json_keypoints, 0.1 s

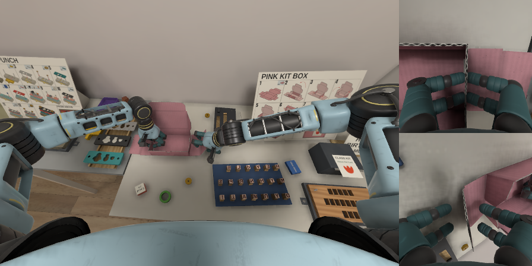R 429 -15 20, 31 42 -85, 14 87 48, 40, tips 19 -28 113, 19 28 112, -19 28 112, -19 -28 112. L 440 212 -6, -12 0 -99, 3 100 0, 0, tips 19 7 107, 19 -7 107, -19 -6 106, -19 7 106. Base. Head 0 56. Camera 123 0 567, 56 0 -83, 0 -100 0
{"right": {"points": [391.5, -64.8, 122.3, 424.2, -40.9, 5.4, 432.8, 11.5, 34.1], "thumb": [18.6, -28.4, 112.6], "index": [18.6, 28.2, 112.5], "middle": [-18.6, 28.0, 112.2], "ring": [-18.6, -28.1, 112.5]}, "left": {"points": [455.3, 211.3, 113.2, 440.7, 221.7, -5.9, 440.1, 201.7, -5.9], "thumb": [18.6, 6.8, 107.4], "index": [18.6, -6.5, 106.7], "middle": [-18.6, -6.3, 106.4], "ring": [-18.6, 7.0, 106.5]}, "base": [0.0, 0.0, 0.000], "head": [-0.001, 0.976]}

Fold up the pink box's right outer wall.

{"right": {"points": [393.4, -48.4, 129.2, 425.5, -19.9, 13.1, 433.2, 31.6, 43.6], "thumb": [18.6, -28.2, 112.4], "index": [18.6, 28.6, 112.6], "middle": [-18.6, 28.4, 112.3], "ring": [-18.6, -28.4, 112.7]}, "left": {"points": [456.2, 211.4, 106.6, 439.4, 221.8, -12.2, 438.8, 201.8, -12.2], "thumb": [18.6, 3.8, 105.1], "index": [18.6, -1.8, 103.2], "middle": [-18.6, -5.9, 108.2], "ring": [-18.6, 6.1, 108.9]}, "head": [-0.001, 0.974]}
